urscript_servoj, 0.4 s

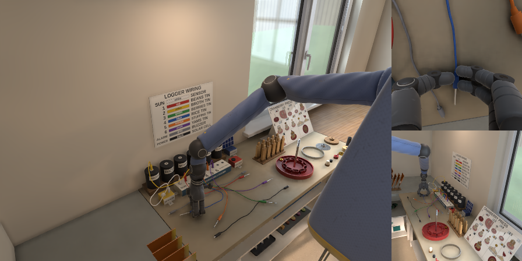R joints 80 -2 -122 77 -52 -3 4, 703 200 3, 1 9 -100, -98 22 1, 3, tips 0 -15 158, 15 8 160, -15 12 160. Torso joints 908. Base. Camera -91 650 937, 76 -45 -46, -52 -85 -3
servoj([1.3940, -0.0398, -2.1277, 1.3397, -0.9120, -0.0550, 0.0622])
rq_move(250)
set_thumb([0.000, -0.015, 0.158])
set_index([0.015, 0.008, 0.160])
set_middle([-0.015, 0.012, 0.160])
set_torso([0.908])
set_base([0.000, 0.000, 0.0000])

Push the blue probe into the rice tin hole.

servoj([1.4308, -0.0157, -2.0999, 1.3976, -0.9403, -0.0614, 0.0934])
rq_move(255)
set_thumb([0.000, -0.005, 0.153])
set_index([0.015, -0.002, 0.155])
set_middle([-0.015, 0.003, 0.155])
set_base([0.000, 0.000, 0.0005])
